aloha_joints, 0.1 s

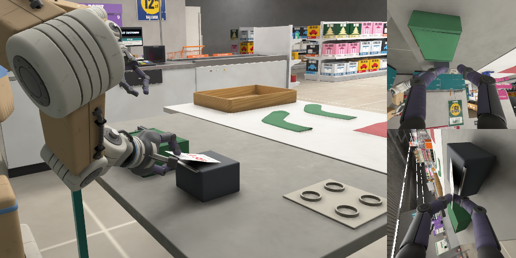R joints 50 66 -120 120 52 -17 -121, 408 -262 107, 85 42 -31, -35 0 -94, 0, tips 0 -5 146, 0 7 146. L joints 103 32 -114 85 -33 25 -12, 502 110 202, 14 -63 -77, 98 22 0, 22, tips 0 20 146, 0 -19 147. Torso joints 527. Base. Camera 27 -927 358, 53 81 -24, 83 -55 -3
[1.803, 0.561, -1.991, 1.478, -0.583, 0.439, -0.212, 0.17, 0.000, 0.020, 0.146, 0.000, -0.019, 0.147, 0.881, 1.148, -2.099, 2.086, 0.906, -0.304, -2.112, 0.00, 0.000, -0.005, 0.146, 0.000, 0.007, 0.146, 0.527, 0.000, 0.000, 0.000]

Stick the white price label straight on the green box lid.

[1.802, 0.559, -1.992, 1.474, -0.583, 0.441, -0.213, 0.17, 0.000, 0.020, 0.147, 0.000, -0.019, 0.147, 0.916, 1.202, -2.084, 2.195, 0.870, -0.348, -2.148, 0.00, 0.000, 0.006, 0.141, 0.000, -0.007, 0.139, 0.527, 0.000, 0.000, 0.000]
